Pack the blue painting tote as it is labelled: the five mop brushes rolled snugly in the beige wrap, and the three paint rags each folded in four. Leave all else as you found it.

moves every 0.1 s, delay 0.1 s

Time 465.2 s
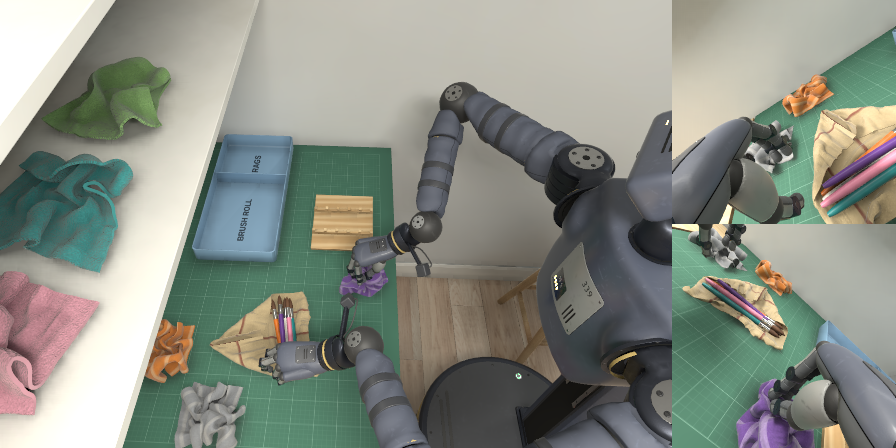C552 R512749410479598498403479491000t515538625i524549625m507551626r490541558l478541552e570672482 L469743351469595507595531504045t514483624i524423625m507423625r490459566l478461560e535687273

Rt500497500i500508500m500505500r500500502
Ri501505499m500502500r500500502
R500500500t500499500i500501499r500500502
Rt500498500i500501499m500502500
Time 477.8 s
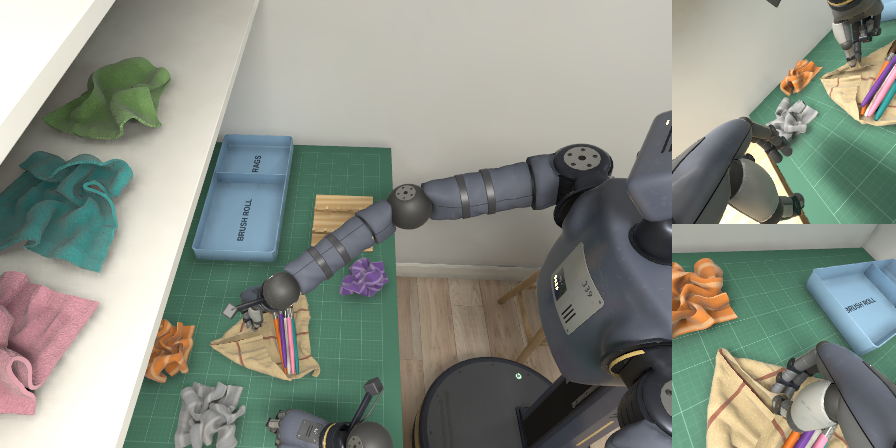C552 R449751379492596474447518583000t515542623i523555625m506555625r490542558l478541552e534684412 L477739315481598507592521466044t515483624i524424625m507424625r490459566l479461560e553672240

hold
hold
R498496504503494502500e499494509 L499500503
R497492508506487504500 L498500505500499500500
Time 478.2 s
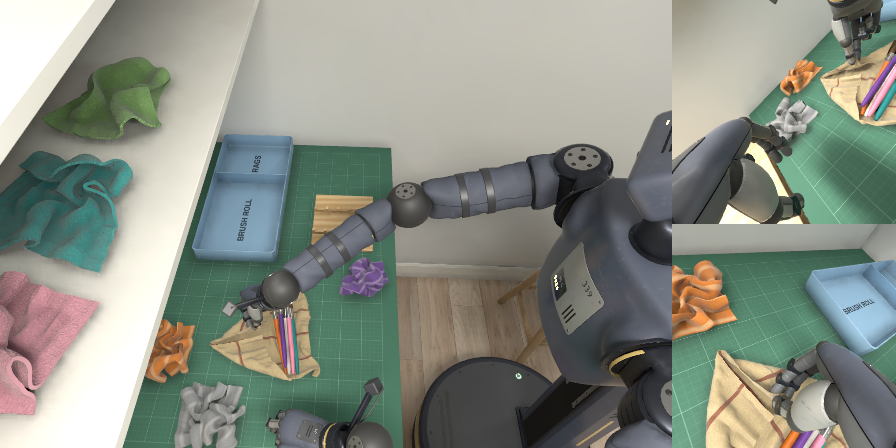C552 R449751379492596474447518583000t515542623i523555625m506555624r490542558l478541552e534684412 L477739315481598507592521466044t515483624i524424625m507424625r490459566l479461560e553672240

R496489511507484504500 L498499506500498500500
R496490510507484504500 L498500506
R496489509507484505500 L497500506500499500500
R496489509507484505500 L497500505500498500500
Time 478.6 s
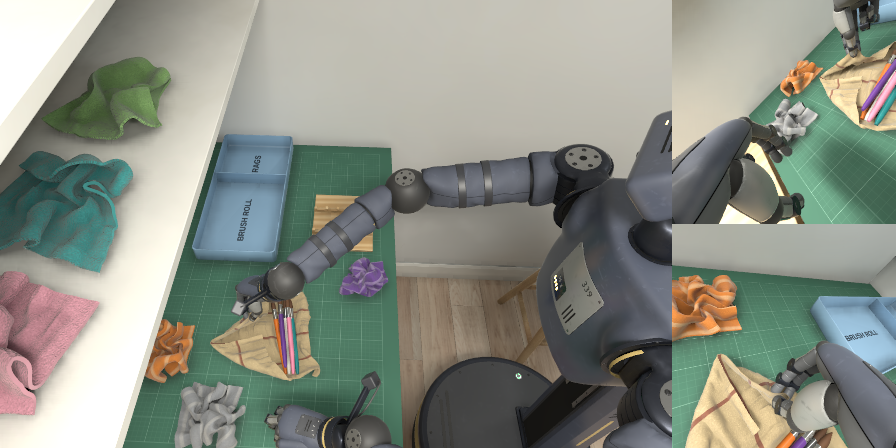C552 R447747384491598482430507571000t515542623i523555625m506555624r490542558l478541552e534681421 L476739317481598507592521467044t515483624i524424625m507424625r490459566l479461560e551673242

R496490510507484504500 L497500506
R496491510506484504500 L497500507500498500500t500499500
R497491509505485505500e503491520 L495500510500497500500
R498492508504485505500 L493501515501497501500i500501500
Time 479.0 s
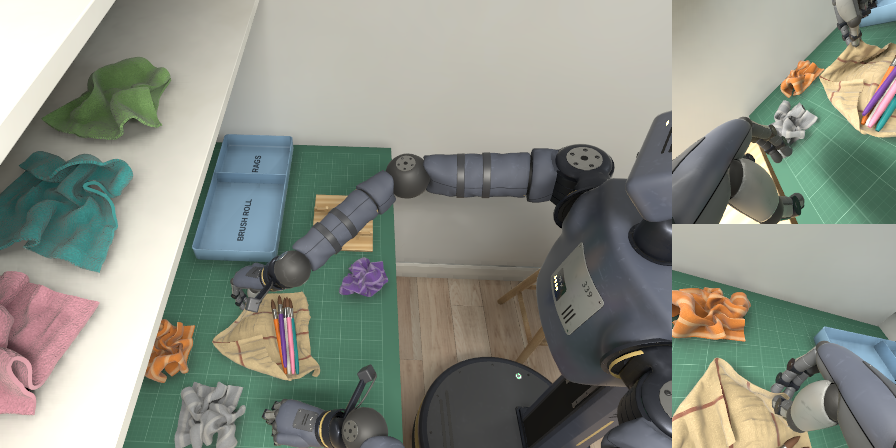C552 R445742388488599490415495552000t515542623i523555625m506555624r490542558l478541552e535678429 L475739320481598507593521470044t515483624i524424625m507424625r490459566l479461560e549673244

R498493508503485505500 L492502521503497501500
R498494508502485505500 L491502524503496501500e486507519
R499494507502484505500 L489501525503496501500t500499500m500501500e485506521
R499494507502484505500 L489502525503496501500i500501500e486509522
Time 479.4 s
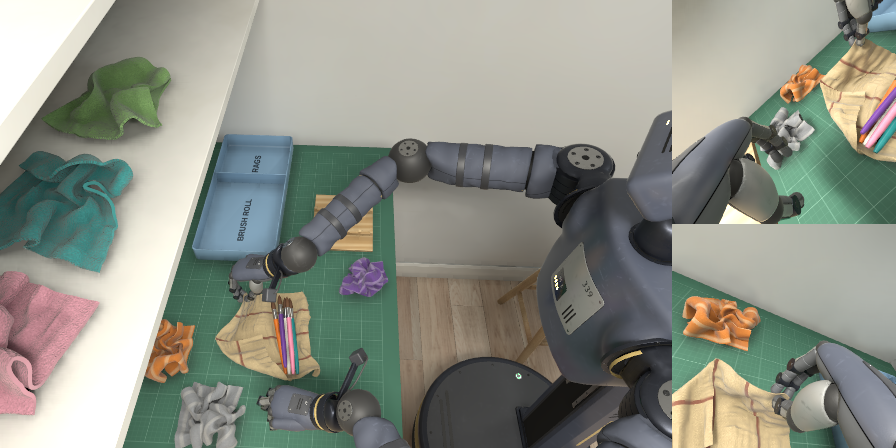C552 R444739391482598491406486531000t516542623i523555625m506555624r490542558l478541552e537676438 L471740328479597509594522475043t515483624i524425625m507424625r490459566l479461560e544676250

R499494507502485505500 L490502526503496501500t501495500i499503500m500502500r500500499l500500499e487508522
R499493507501485505500 L490502525503495501500t501500500i500501500m499500500r500500501l501500500
R500494507501485504500 L490502525503495501500t500499500m500501500
R500495508502486504500 L491502523503496501500t500501500
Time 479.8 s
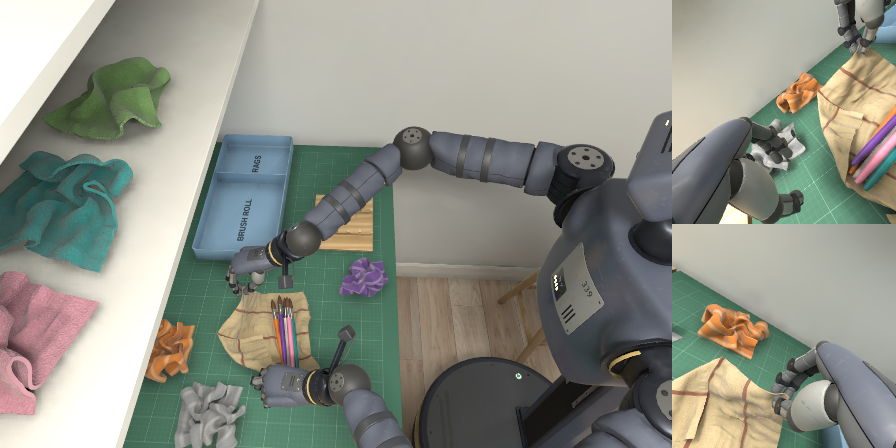C552 R443737394477597490403478508000t516542623i523555625m506555624r490542558l478541552e540674446 L467741339477597512595524483039t515480624i523427625m506425625r490459565l479461559e538679260

R499496505501491503500 L494500514502498501500
R500498501 L498500504
L500500500
hold
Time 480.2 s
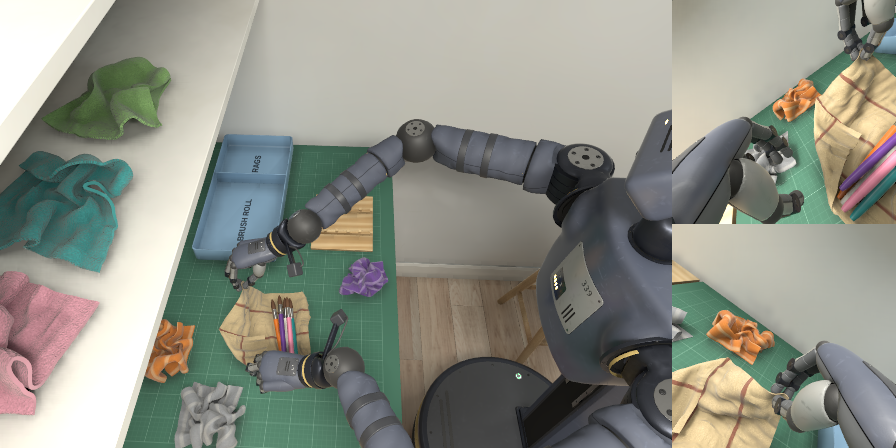C552 R443735396475596488404474494000t516542623i523555625m506555624r490542558l478541552e541673450 L464741346476596513596526487040t515481624i524426626m507426625r490459566l479461560e536682266

hold
hold
hold
R500501500498495499500 L498501505496506499500t500499500i500501500m500501500
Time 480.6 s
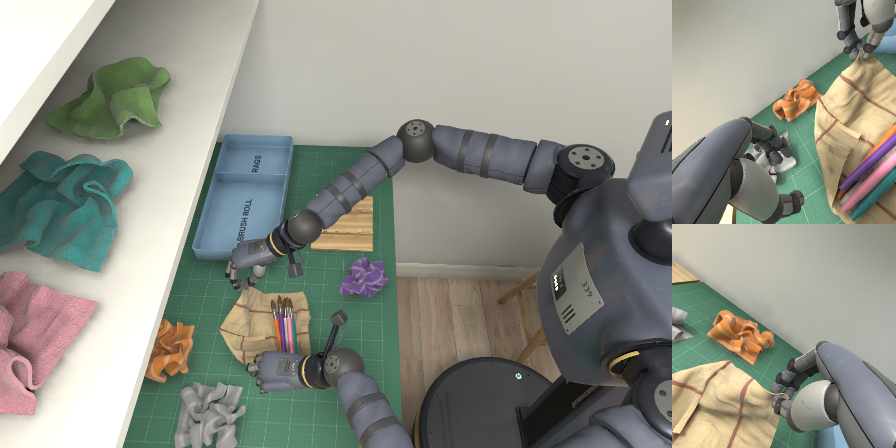C552 R443735396475596488404474494000t516542623i523555625m506555624r490542558l478541552e541673450 L464741346476596513596526487040t515481624i524426625m507426625r490459566l479461560e536682266

R500501501496490499500 L495501511493512497500m499500500
R499500503496489499500 L493500514492515496500t500495499i500503499m500502499r500500498l500500499
R499500502495489499500 L493500515491515496500t500498500i500502500m500502500r500501500l499500500e490482518
R500499501495488499500 L493500514491514497500t500496500i500502500r500500499l500500499e489482522
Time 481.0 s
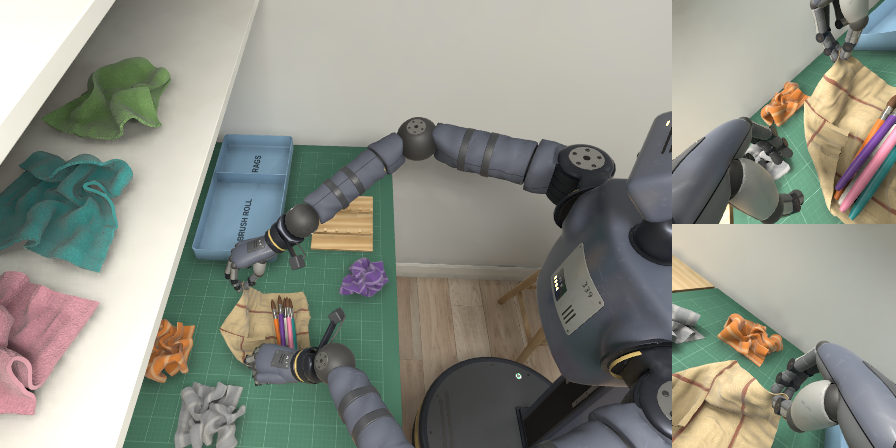C552 R443735396478596481404475485000t516542623i523555625m506555624r490542558l478541552e542672451 L462742349481598508594520471037t515479624i524427625m506426625r490459566l479461560e533678270

R499499500495489499500 L494501513491514497500t500500501r500500501l500500501
R499500501496490499500 L494502513491515497500t500497500i500502500m500501500r499500500l501500500
R500501501496491499500e503516500 L494502514491515498500t499500500i500501500
R500500501497494500500 L494502514491514500500t500501500
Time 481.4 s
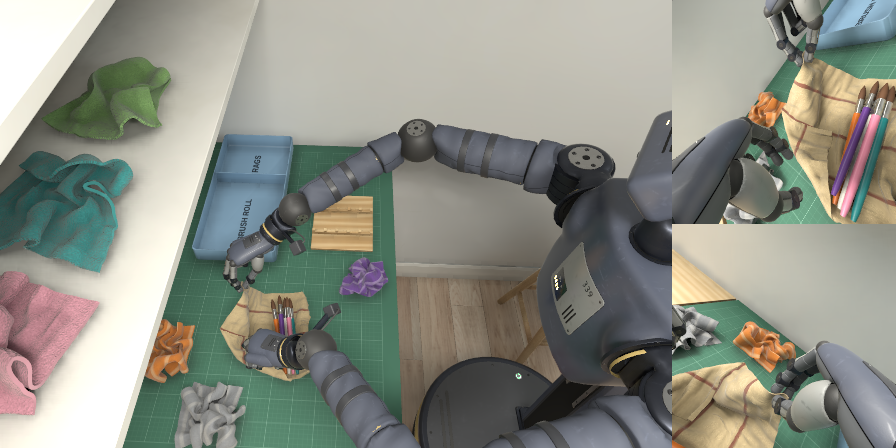C552 R443735396483594471408475471000t516542623i523555625m506555624r490542558l478541552e542675451 L460743355487599498585510449033t515477625i524429625m506428625r490460566l479461560e529672280

L495502514491514501500t500501500m500501500
R501499499500498500500 L495504513491514501500
R501499499500498500500 L495505513491515502500
R500500500499498500500 L495505513490515502500
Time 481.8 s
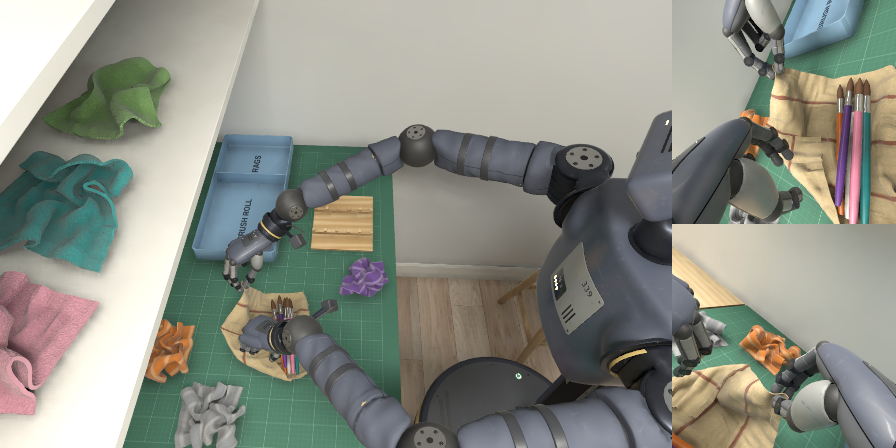C552 R443735396485593468409474466000t516542623i523555625m506555624r490542558l478541552e543678451 L457744361485598488573502431032t515477624i524430625m506429625r490460566l479461560e527671289

R500501500 L495504513490515501500t500499500
R500500500499499499500 L495504514490514501500
R500499500500498500500 L496505513491514502500
R500500500500498500500 L496505513491515502500m500501500
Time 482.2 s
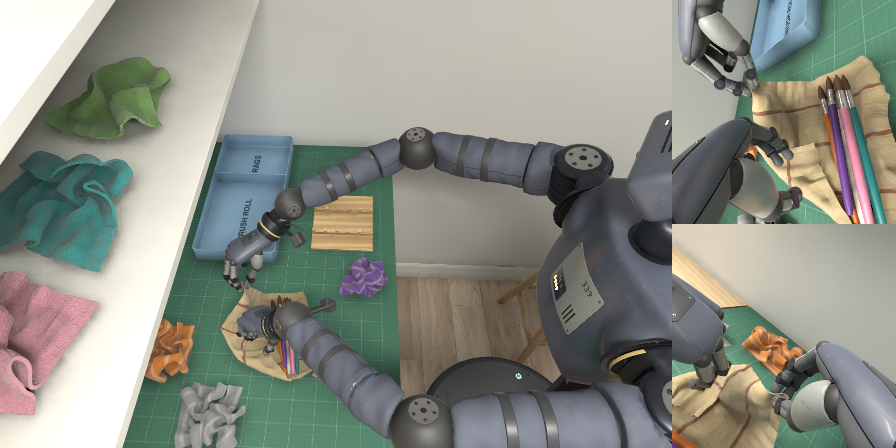C552 R443735396486593466410474465000t516542623i523555625m506555624r490542558l478541552e543680450 L455746366480595477556492417031t515476624i524430625m506429625r490460566l479461560e527673300

L495504512490515502500m500500501
R500500500499499500500 L495505513490515502500i500501500m500501500
R500499500499498500500 L496506512491514502500
L497507509494509501500
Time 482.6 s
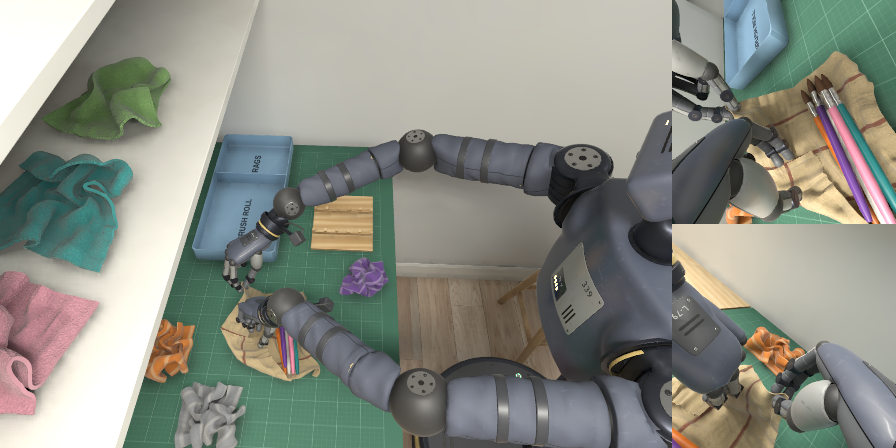C552 R443735396487593466411474463000t516542623i523555625m506555624r490542558l478541552e543681450 L452748371471591470537481409031t515476624i524430625m506430626r490460566l479461560e528677311

L498508504497504500500e506512515
L498509501e505512510
L499510500e504510507
L500509501
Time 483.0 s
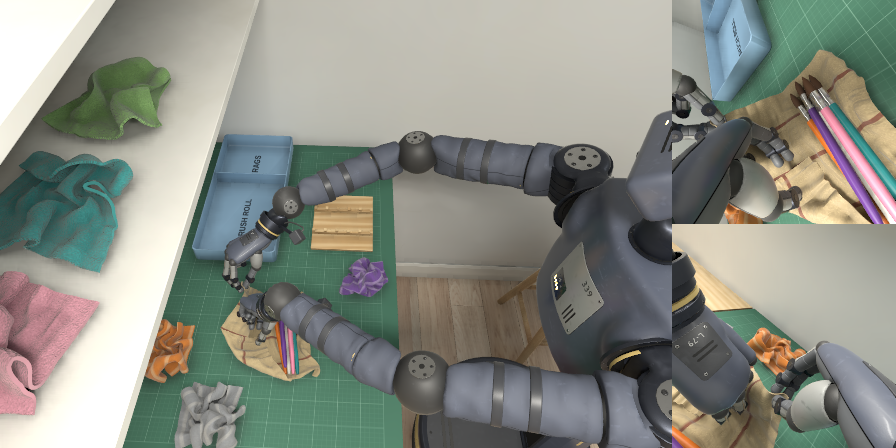C552 R443735396488593465411474462000t516542623i523555625m506555624r490542558l478541552e543682450 L451752374468589467529476407030t515476624i524431625m506430625r490460566l479461560e530682319

L500509501
L499509501
L500509500
L500506500
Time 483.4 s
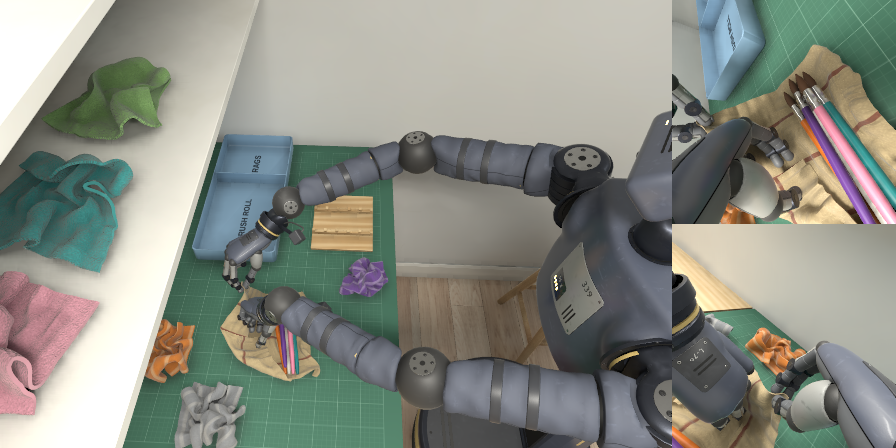C552 R443735396488593465411474462000t516542623i523555625m506555624r490542558l478541552e543682450 L451756374468589467529476407030t515476624i524431625m506430625r490460566l479461560e532685322

hold
hold
hold
hold
hold
